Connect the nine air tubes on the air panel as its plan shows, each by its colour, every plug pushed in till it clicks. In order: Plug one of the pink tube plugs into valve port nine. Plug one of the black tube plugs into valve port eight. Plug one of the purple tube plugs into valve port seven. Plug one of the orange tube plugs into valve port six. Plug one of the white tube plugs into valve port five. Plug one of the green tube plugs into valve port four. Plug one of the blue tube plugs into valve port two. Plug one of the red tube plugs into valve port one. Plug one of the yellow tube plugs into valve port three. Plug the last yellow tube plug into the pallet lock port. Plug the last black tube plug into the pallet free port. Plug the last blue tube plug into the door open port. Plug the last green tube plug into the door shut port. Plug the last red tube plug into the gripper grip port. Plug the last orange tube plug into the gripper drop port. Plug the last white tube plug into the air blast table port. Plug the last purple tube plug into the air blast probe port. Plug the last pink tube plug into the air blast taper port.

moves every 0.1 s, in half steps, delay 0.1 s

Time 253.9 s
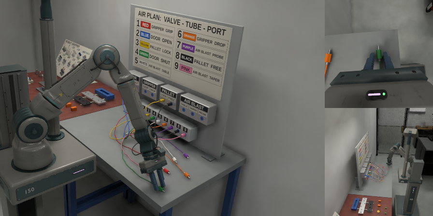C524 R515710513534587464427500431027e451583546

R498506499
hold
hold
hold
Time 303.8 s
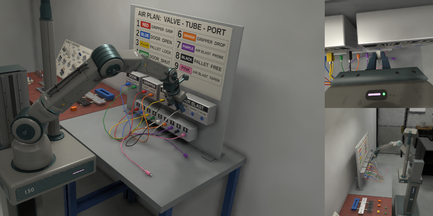C524 R537658602537587533567500426015e457580523

R514502515
R515502518
R517502519
hold
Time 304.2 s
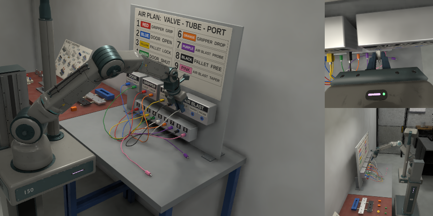C524 R537658602536588532567500426015e458581524

hold
R504504506501500498500 B500500500
hold
hold
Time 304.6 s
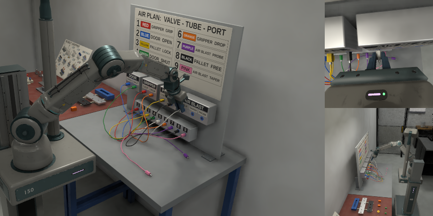C524 R537658602536588532567499426015e457581524

hold
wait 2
R504502508503498497500
R507502511
R511502512
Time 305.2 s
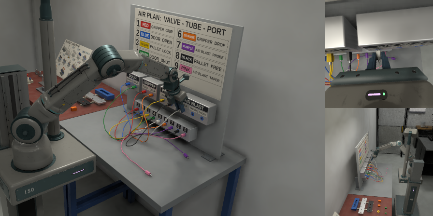C524 R537658602537587532567499426015e457580523

R512500515
R515500518503500499500
R519500519
R521500520
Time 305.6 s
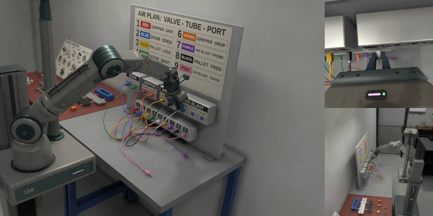C524 R537658602536588532567499426015e457581524

hold
hold
R511502510
R501502503
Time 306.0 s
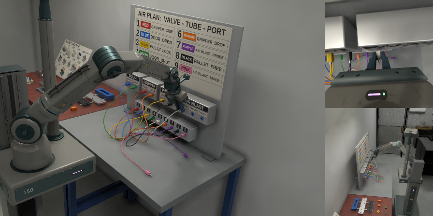C524 R537658602535588532568500426015e458581524

R500502500
hold
hold
R499500502500500500510
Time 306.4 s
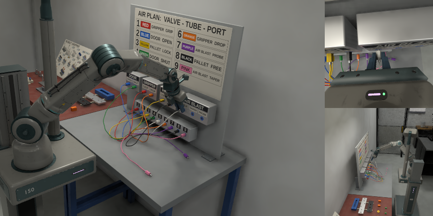C524 R537658602537587533567499426015e456579523

hold
hold
R499500497
hold
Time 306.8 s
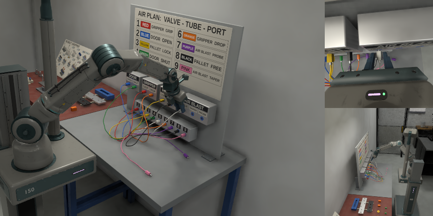C524 R537658602537587533567499426025e456579523

hold
hold
R499500497503500499500
R497500497505498498500
hold
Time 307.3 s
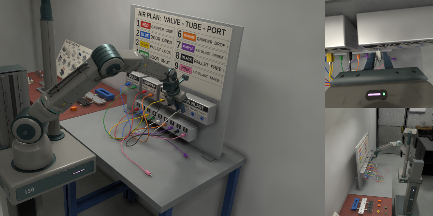C524 R537658602538586534567500426025e456579523

hold
hold
hold
hold
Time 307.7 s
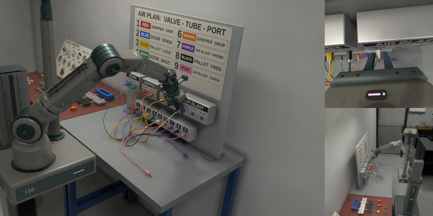C524 R537658602538585536568500427025e456579521

R498500499500500500475
hold
R500500500
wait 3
R502500501
R505500504
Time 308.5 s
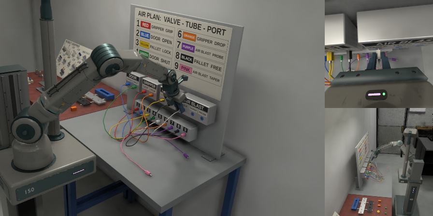C524 R537659602538585536568500427015e456579522

R508500507
R509500510
R512500513
R516500514
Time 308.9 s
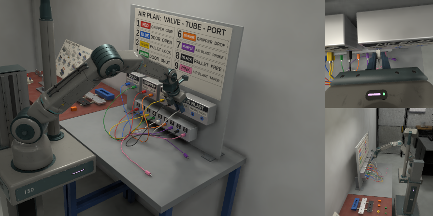C524 R537658602537586535568500427015e457580522

R516500516
R514500513
R516500516
hold
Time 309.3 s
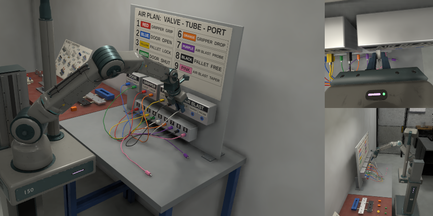C524 R538658602537587534568500427015e458581523

hold
R506500506
R498502499
R496502499
R497500497
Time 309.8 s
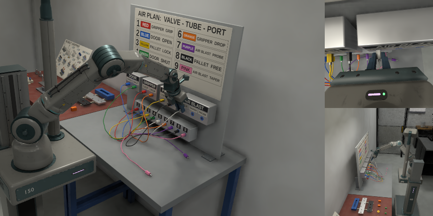C524 R538658602537586535568500427015e457580522

R496500499500500500500
hold
hold
R496500499500500500511
hold
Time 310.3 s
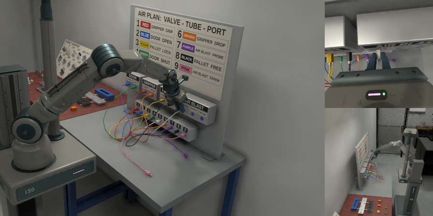C524 R538659602539585536568500426015e456579522

hold
hold
hold
hold
R492488493499500502540
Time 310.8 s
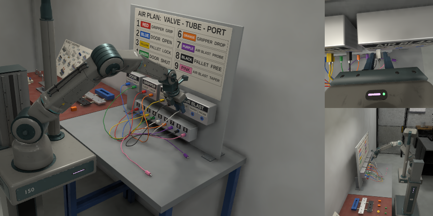C524 R537659602539585536568500426026e456579522

R483476481499500502540
R476462460500502500540
R477462439500504500540
R497482418500508500540
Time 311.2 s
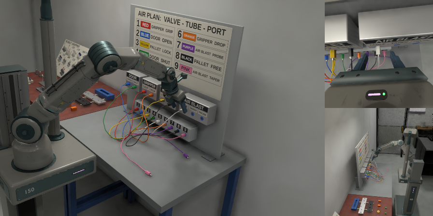C524 R535655598538585535567500426067e453575519

R520514407499512502512
R537544411499514502500
R542564423500514500500
R539580444500514500500
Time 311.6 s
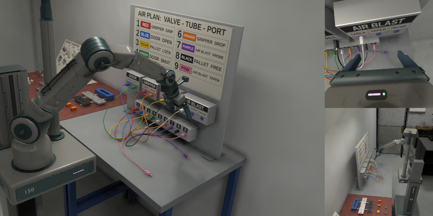C524 R537655581541586532562500421110e450572511

R535592459500514500500
R529600476500514500500
R527604484500514500500
R522598493500514500500
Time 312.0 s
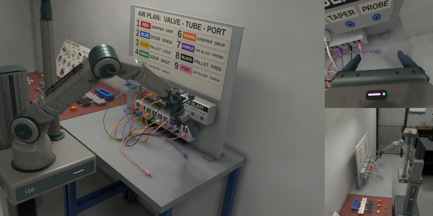C524 R544673572543586528554501416110e456578512

R520592496500512500500
R516578501500508500500
R512564502
R508546501
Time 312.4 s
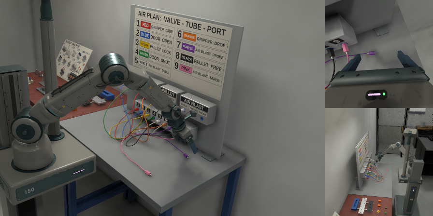C524 R548692571545586525547501412110e463587519

R506530502
R502514501
R500506500
hold
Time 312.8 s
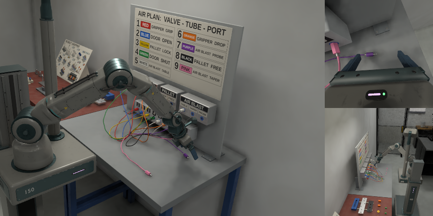C524 R550700572545586525547501411110e466591522

hold
hold
R507510511500500500470
R516522522
R520538533497502501500
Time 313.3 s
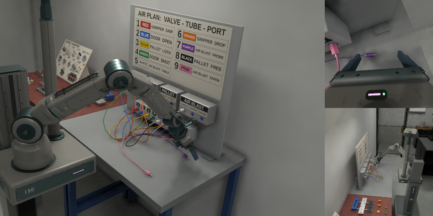C524 R551701573545586525547501411096e466592523

R521544531
R514540522497500501500
R507530509
R503516503
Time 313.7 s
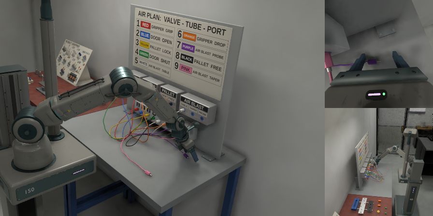C524 R554708578544587523546500411080e470601528

hold
hold
hold
R494498494
R489498490
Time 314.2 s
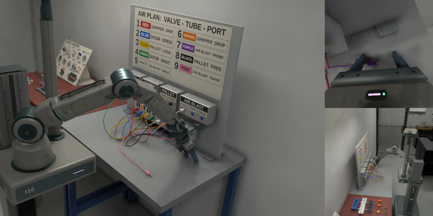C524 R555711578544587523546500411080e471603529

R481498481
R474500476
R468500470
R466500469
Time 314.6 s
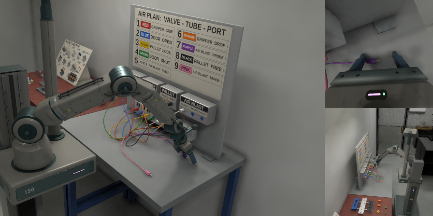C524 R551710575545587523546500411080e469599528

R468500470
R469500472
R474500476
R478502479
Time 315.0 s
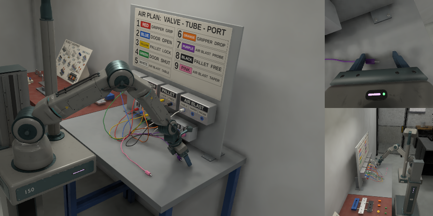C524 R545710569545586523546500411080e466594527

R486502485
R491500490
hold
hold
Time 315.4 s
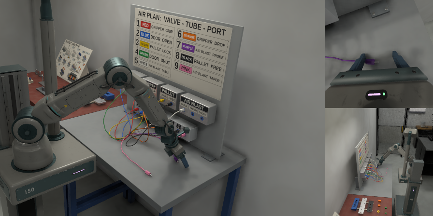C524 R541710566545587523546500411080e465591527

hold
R498484499
R498466499500502500500
R501456498500510500500
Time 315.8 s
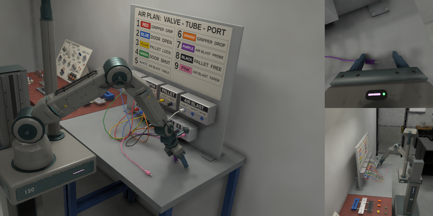C524 R541710566544587523546500411080e465591527

R501460498500520500460
R500472500500530500460
R499480497500538500460
R497484497500540500484
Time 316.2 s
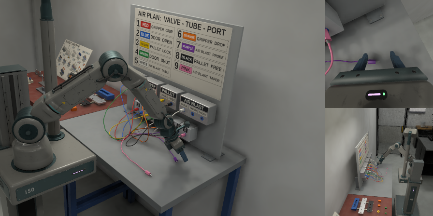C524 R541702566547587517535500406051e460585531

R497484497500540500500
R496486499500540500500e471498560
R494488500500540500500e472502556
R493492502500538500500e472506556
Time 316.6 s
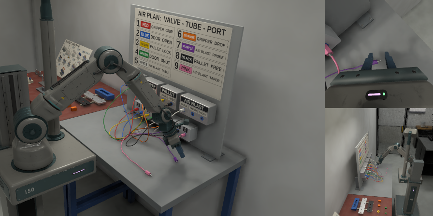C524 R541699566549587504508500400035e453584544

R490492503499538497500e472510556
R490494505499540497500e473512552
R488496504500540500500e477514549
R488498504500538500500e482518545
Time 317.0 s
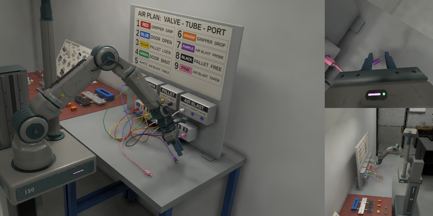C524 R539698566549586491481500402035e448585555

R488500504500538500500
R488502504500538500500
R488504504500536500500
R490506503498530499500
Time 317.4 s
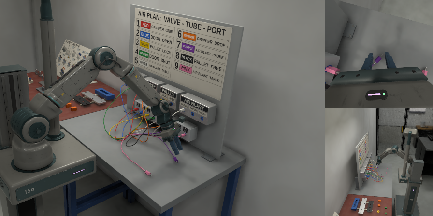C524 R536698567545587478455501411035e445589563

R493508502498524499500
R496512501500516500500
R496516501
R497512501500502500500
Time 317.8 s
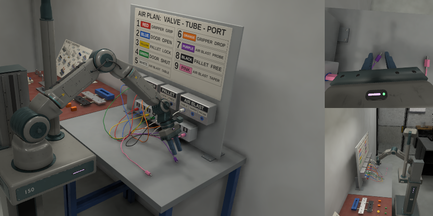C524 R535699568540586470440500420035e444593567

hold
hold
hold
hold
R499508504500504500503
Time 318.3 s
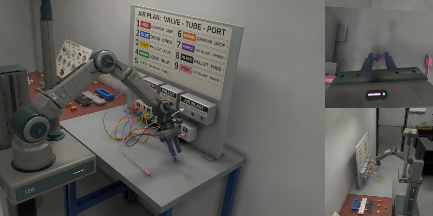C524 R534701568540586470439500420035e444594568

R497518508500510500500
R496530511500514500500
R497536509500516500500
R498534506500512500500
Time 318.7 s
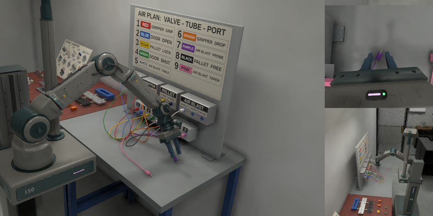C524 R534705570538587467434500425038e445597570

R499528502
R500520500
R500512500
R500508500
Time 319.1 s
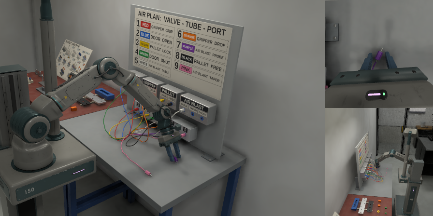C524 R534711570536587465431500428038e447603572

R500506500
hold
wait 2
R500502500502500501462
hold
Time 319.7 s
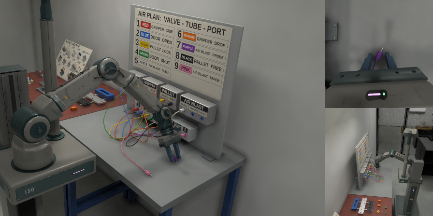C524 R534711570536587465431500428038e447603573

hold
hold
hold
hold
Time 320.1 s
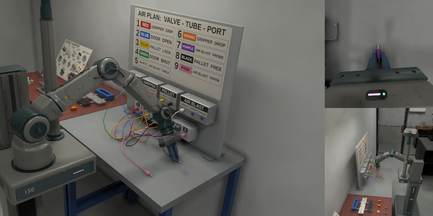C524 R534711570536587466431500428015e447603572

R504486495
R507466492500498500500
R513440488500492500500
R513424486500484500500
R515426486500472500500
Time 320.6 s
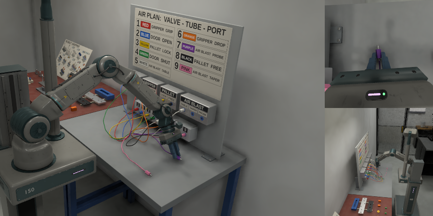C524 R535705569537587467433501426015e446599570

R514438490500464500500
R512448491500460500500
R511448493500460500500
R510450495500460500500
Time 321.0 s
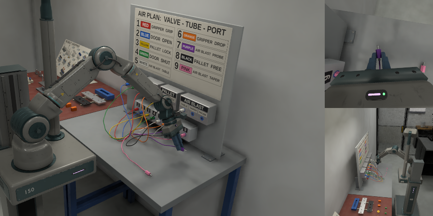C524 R538692567544587476451501413015e444587561

R510450495500460500500
R508450494500460500500
R509448493500460500500
R506448494500460500500
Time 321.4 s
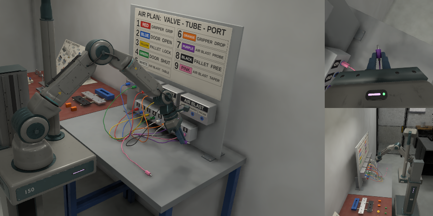C524 R540682566549587489477500403015e444578550

R506450494500460500500
R505450493500460500500
R505450493499460502500
R502450494499458502500
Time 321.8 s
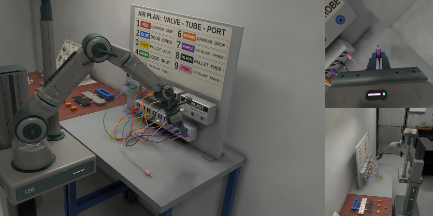C524 R542671564550586503505500400015e443571536

R500450494502458501500
R494450494502458501500
R493452495500460500500
R505464510500460500500
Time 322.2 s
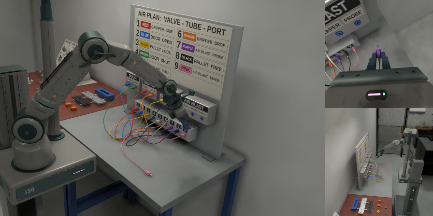C524 R542661563547587517533500406015e443567520

R519480526500460500500
R530500536500462500500
R535510540500466500500
R537514540500476500500
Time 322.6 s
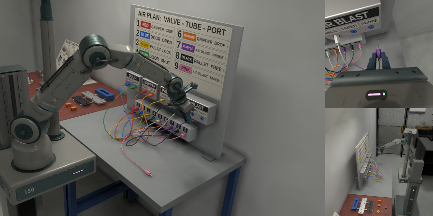C524 R545656567541587529558500418015e448570512

R539512539500486500500
R532508535
R522504522500498500500
R511500510
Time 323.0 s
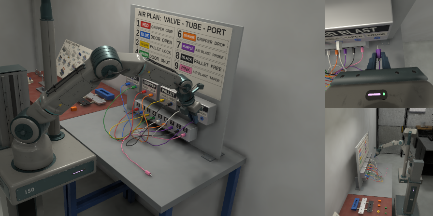C524 R552658574537587533567500426015e457579513

hold
hold
hold
hold
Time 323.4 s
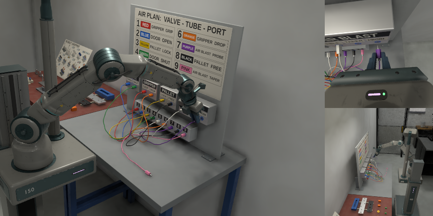C524 R554659576537587534567500426015e459581514

R501498503
R504498506
R506500508
R506500506
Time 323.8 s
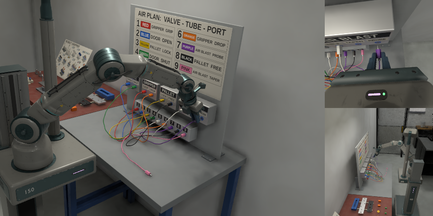C524 R554658576537587534567500426015e459581515

R505498504501498498500
R505498504
R505498504
R505500504
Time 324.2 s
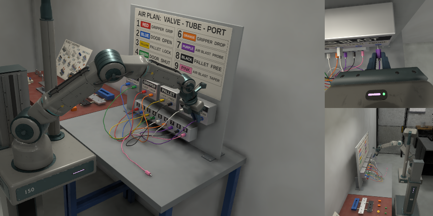C524 R555658577537586534568500427015e460582515

hold
hold
R499500502
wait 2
R501500503
R504500506
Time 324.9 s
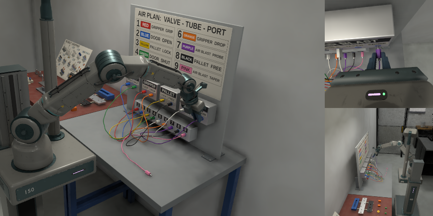C524 R556658578537586534568500426015e460583516

R506500508
R507500511
R509500512
R509500512
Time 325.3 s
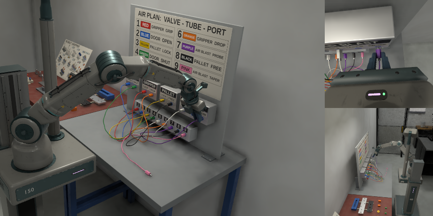C524 R557658578537587534568500426015e461584517

R511500512
R514500515
R516500516
R516500516
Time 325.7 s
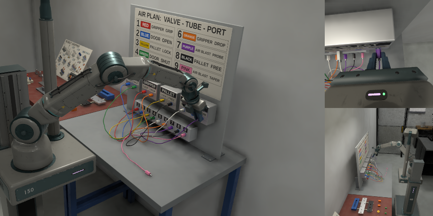C524 R557658579536587533568500426015e462585518

R514500513
R514500515
hold
hold
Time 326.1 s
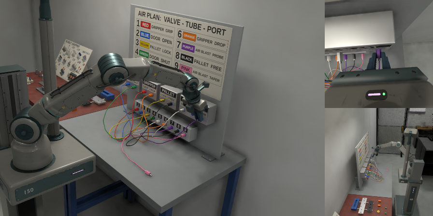C524 R558658580535588533568500426015e463586519

R504500508
R496502501
R494502498
R494500498
